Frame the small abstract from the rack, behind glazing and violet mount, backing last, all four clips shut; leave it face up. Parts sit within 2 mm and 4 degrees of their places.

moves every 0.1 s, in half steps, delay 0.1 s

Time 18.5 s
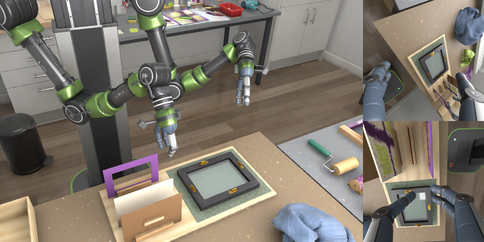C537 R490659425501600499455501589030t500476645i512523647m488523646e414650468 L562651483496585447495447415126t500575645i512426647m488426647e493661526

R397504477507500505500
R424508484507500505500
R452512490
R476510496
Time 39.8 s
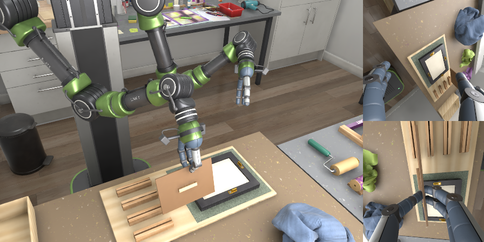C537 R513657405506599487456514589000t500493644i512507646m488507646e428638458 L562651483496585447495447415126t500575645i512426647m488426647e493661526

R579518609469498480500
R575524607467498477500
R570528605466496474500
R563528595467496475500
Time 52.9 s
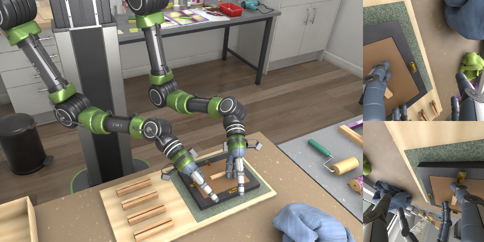C537 R524681406561578484474539588126t500425645i512562650m488574647e408654467 L548682412502587452503452413126t500575645i512425646m488426647e486661512

R511488465i500528488
R508476473i500524488 Li500505502
R504476486 Li500505502
R502484495i500511494 Lm500488495
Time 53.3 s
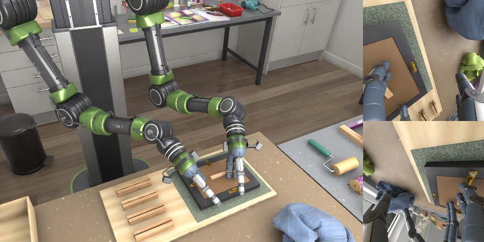C537 R525681402561578484475539589126t500425645i512578645m488574647e410652465 L548682412502587452503451413126t500575645i512425646m488426647e486661513

Ri500493504
Ri500485508
Ri500485507
Ri500491504 Li500498499m500488494
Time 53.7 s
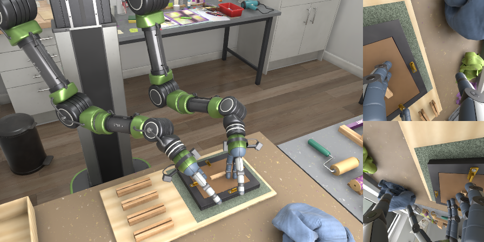C537 R525678401561578484475538589126t500425645i512583642m488574647e411651464 L548682412502587451503451413126t500575645i512429648m488426647e486661512

Li500497498
R500502500
Li500498499
hold
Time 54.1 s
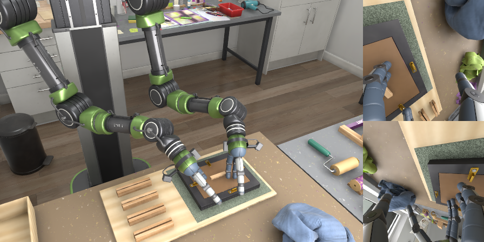C537 R525678401561578484475538589126t500425645i512575646m488574647e411651464 L548682412502587451503451413126t500575645i512428647m488426647e487661512

Li500499500
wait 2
R505502509495498507500
R508500521488498512500 Li500499500
R513498534479496519500 Lm500489495
R518496545473496523500
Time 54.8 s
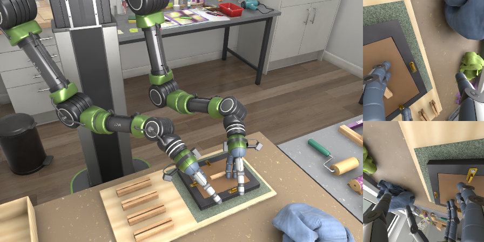C537 R525678402559579483473540588126t500425645i512574646m488574647e411651465 L548682412502587451503451413126t500575645i512426647m488426646e486661512

R520494550468496528500
R520494554467496529500
R520494554466494529500
R521498553468494528500
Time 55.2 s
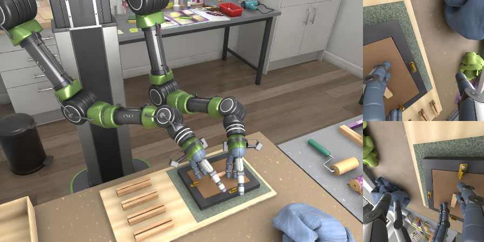C537 R528677410547583469464550579126t500425645i512574646m488574647e415650469 L548682412502587451503451413126t500575645i512426647m488426646e486661512

R518508545472496525500
R514518537476496520500 L495530502m500490496
R509534524485498513500 L495518502i500498500
R504542511 L496502500
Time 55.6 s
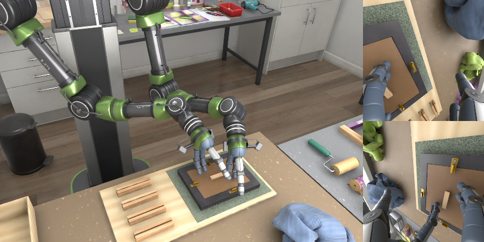C537 R531677418535582456454557568126t500425645i512574646m488574647e419649474 L548682412502587451503451413126t500575645i512427647m488426646e486661512

R502542501 L495482496489506504500i500498499
R497542501 L496466489492510509500
R496542500 L501464477496516518500m500498499
Rm500502500 L505480467504522526500i500501500m500507503
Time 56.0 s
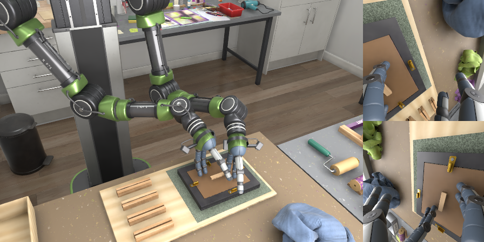C537 R532681419533583455451556567126t500425645i512573647m488572647e421648474 L548679411499586449502449414126t500575645i512425647m488417643e487661512

L509496460508526532500i500501500m500509503
Ri500505499m500506498 L509502458509526534500m500507503
Ri500506499m500507498 L509504460509528534500m500503501
Ri500506498m500508497 L507504459509528534500
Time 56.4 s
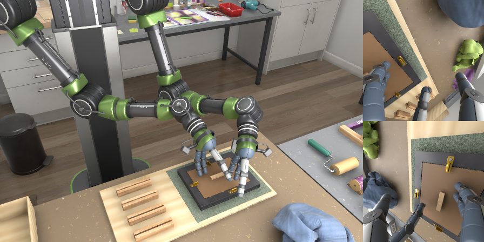C537 R532681420532585457449553567126t500425645i512570648m488570648e421647474 L548677405477586453498452412126t500575645i512426647m488425646e498657502

Ri500506498m500508497 L507504459510528533500
Ri500507497m500509496 L507504459510526533500
L504502465509524530500
Ri500508497m500510496 L504504471507520525500
